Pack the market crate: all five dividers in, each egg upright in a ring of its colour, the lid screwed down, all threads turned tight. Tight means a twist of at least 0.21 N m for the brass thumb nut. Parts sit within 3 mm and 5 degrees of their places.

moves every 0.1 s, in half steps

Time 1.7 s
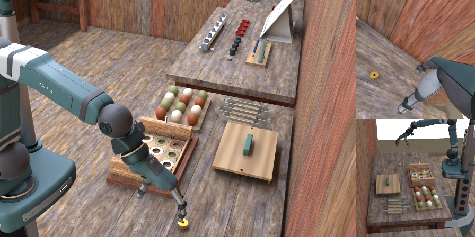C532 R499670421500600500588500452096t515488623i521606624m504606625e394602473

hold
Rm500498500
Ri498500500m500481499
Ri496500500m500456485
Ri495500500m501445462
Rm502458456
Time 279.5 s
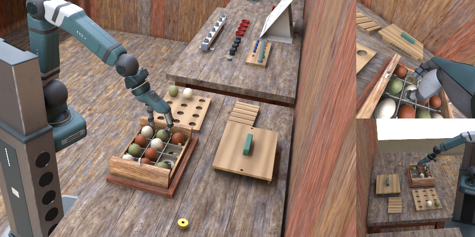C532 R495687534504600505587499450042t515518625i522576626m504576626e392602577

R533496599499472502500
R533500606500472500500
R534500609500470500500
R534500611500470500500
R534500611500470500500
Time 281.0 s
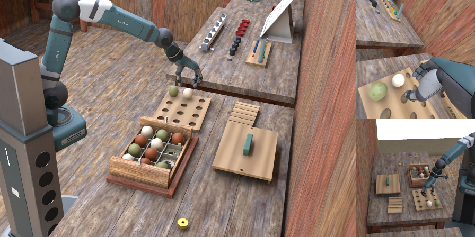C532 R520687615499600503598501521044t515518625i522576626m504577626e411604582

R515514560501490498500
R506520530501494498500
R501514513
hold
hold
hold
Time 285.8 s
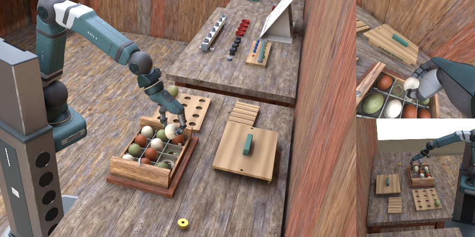C532 R504681519502600503585500447034t515522624i522571625m504572626e402603571

R484534415499516502500
R489550440498512499500
R493558464
R495552482
R498538492500502500500
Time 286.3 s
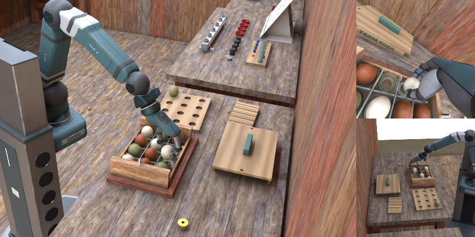C532 R502694508502600503581500441034t515522624i522571625m504572626e409605565

R497522498
hold
hold
hold
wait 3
R500502500497496501500
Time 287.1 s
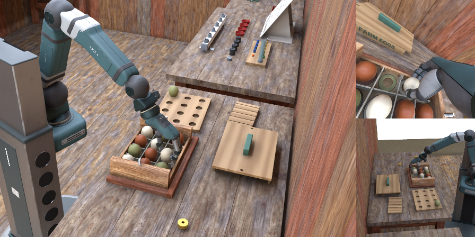C532 R502696508502600503580500440034t515522624i522571625m504572626e410605565

R502506501494494501500
R502510501494492501500
R502512501496494502500
R502512501497496501500
R502512501
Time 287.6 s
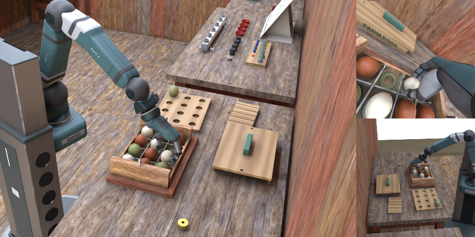C532 R502698507501600499583499445034t515522624i522571625m504572626e411605564

R500508500
Rt501509498i500495499m500496499
R500500500t500503500i500498500m500499500
Rt500499500i500501500m500501500
Rt500497500i500503500m500503500
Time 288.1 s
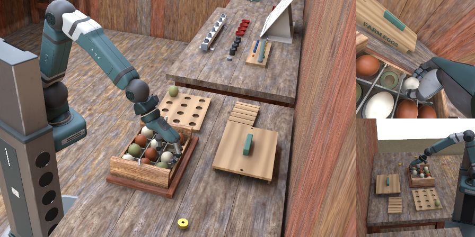C532 R503699508501600499584498445036t515521624i522571625m504572626e411605564

Rt500498500
hold
R500498500m500501500
R500486500
R500472500
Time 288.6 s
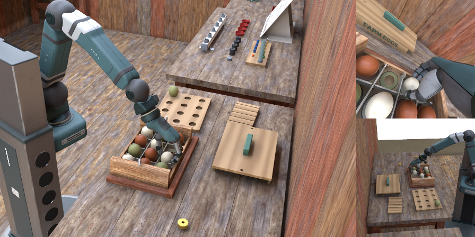C532 R503698507501600499584498445041t515519624i522574625m504575626e411605564

R500454500i499501500
R499442504
R501438520500496500500
R501448542502492501500t500498500i500502500m500502500
R503468572502488501500
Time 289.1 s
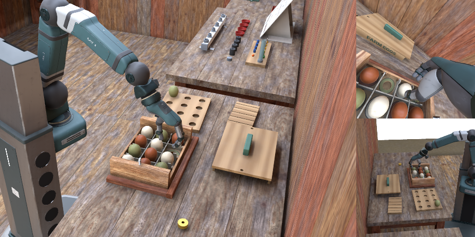C532 R503684512501600499585499447042t515518624i521575625m504576626e405603569

R505488594502484501500
R505498609502480501500
R505500611502480501500
R504502613504478501500
R506502614503478502500
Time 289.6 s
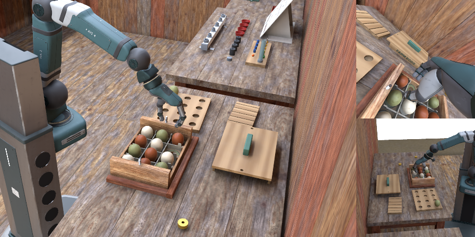C532 R503683538500600501593500463045t515517624i521576625m504577626e396602575

R507502613503476502500
R507502615503476499500
R506500617503476499500
R506500617503476502500
R506502617503476502500
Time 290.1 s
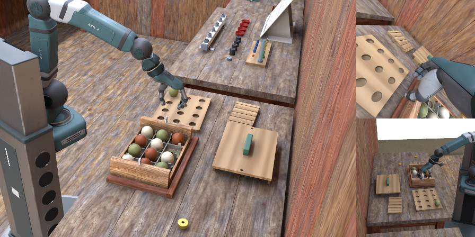C532 R504683567499600502599501484045t515517624i521576625m504577626e392602577

R505502619503476502500
R504500618503476502500
R506500617502476501500
R506502617503476499500
R504502618502476501500
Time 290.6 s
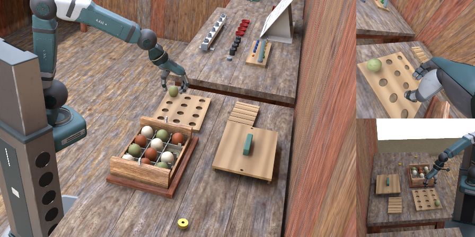C532 R505683596497600504600503507045t515517624i521576625m504577626e395602578

R504500618503476502500
R505504616503478502500
R502512602502480501500
R501524582502484501500
R499530552
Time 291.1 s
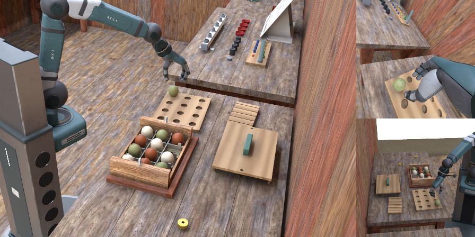C532 R506686622495600504597504526045t515517624i521576625m504577626e403603582

R500530526
R499520509
hold
hold
R500500500500500500500
hold
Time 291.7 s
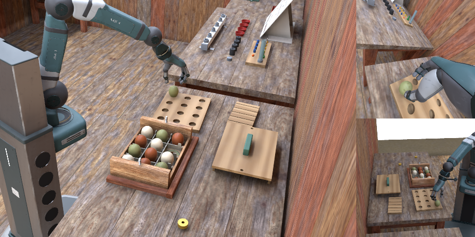C532 R506690625494600505596504527045t515517624i521576625m504577626e405603583

hold
hold
R500512500
R500528500
R500536500
R500536500
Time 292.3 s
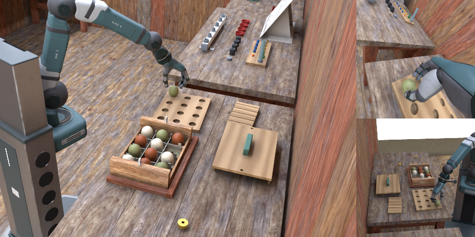C532 R506696625494600505596504527045t515517624i521576625m504577626e407604583

R500528500501500498500
R500520500
R500512500
hold
hold
Rt500506500i500496500m500494499
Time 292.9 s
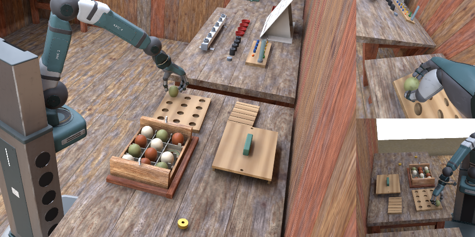C532 R506700625495600505596504526045t515517624i521576625m504577626e409604584

hold
Ri500496500
Rt499500500i500496500m501500500
Ri500496500
Rt500503499i500499500m500499500
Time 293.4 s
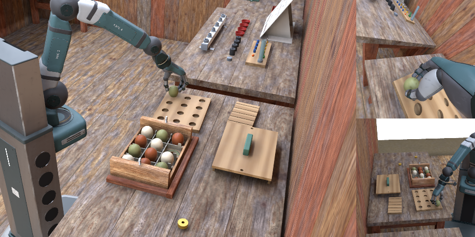C532 R506699625495600505596504526037t515520625i521572625m504573625e409604584

Rt501509498i500498499m500498499
Rm500498500
R500496500i500496499m500497499
R500478500
R499456497t501507499i500495499m500496499
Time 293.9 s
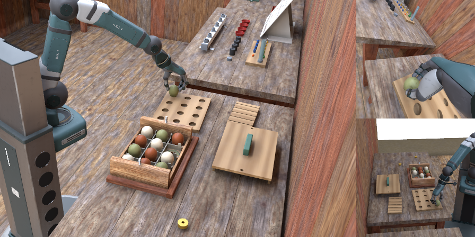C532 R506698625495600505596504526035t515522624i521572625m504573625e408604584

R498442492500502500500
R500438486t500508499
R500440474500506500500i499495499
R502442461500508500500t500510498i499494499m500496499
R500452438499514502500t501511498
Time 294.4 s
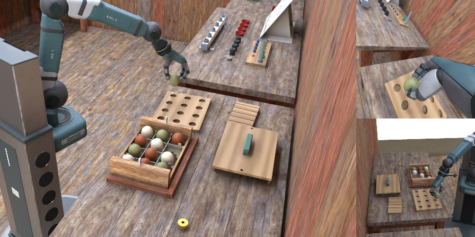C532 R506682620495600505597503523035t515522624i521572625m504572625e401602581

R500462413499520502500i500493499
R501476397500524500500
R502490389500526500500m501495499
R501498386500526500500
R501500383498526499500
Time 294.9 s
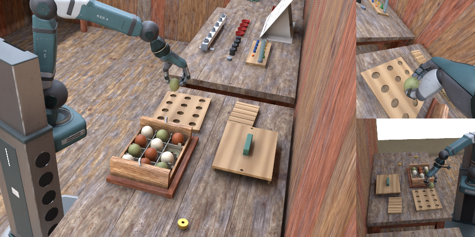C532 R506677594496600507600504501034t516523624i521571625m504572625e394602578

R501500383498526499500
R501502383499528502500
R501502383499528502500
R500502380500528500500
R500500380498526499500
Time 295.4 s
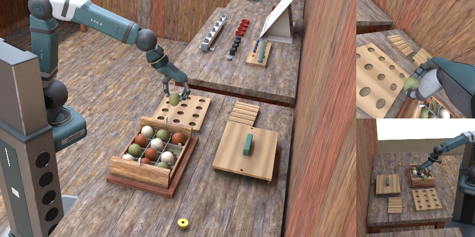C532 R506676565498600507597504476034t516522624i521571625m505572625e394602577

R499500382498526499500
R499500382498526499500
R499504382499526502500
R498512384499524502500
R498522391498522499500
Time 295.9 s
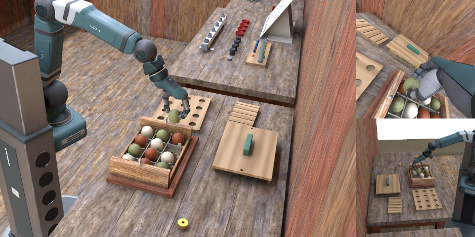C532 R507677536499600508589504455034t516522624i521571625m505572625e400602574

R498536412498516499500
R498548438498512499500
R498560460
R498562474500504500500
R499552487
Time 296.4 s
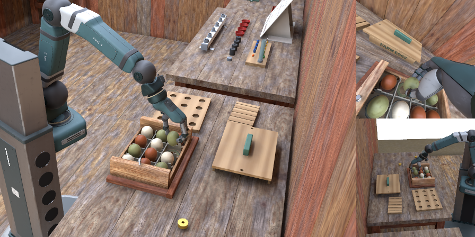C532 R507690522500600507584504446034t516522624i521571625m505572625e408604569

R499538494
R498520499
hold
hold
hold
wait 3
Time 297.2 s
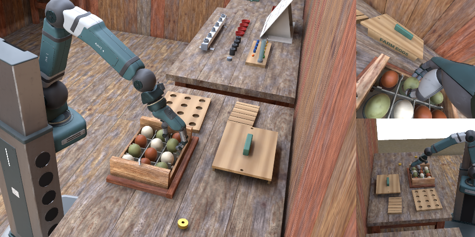C532 R507695521500600507584504446034t516522624i521571625m505572625e410605567

R500504500497496501500
R500508500496494499500
R499510502494492501500
R499510502494494501500
R501510503497496501500
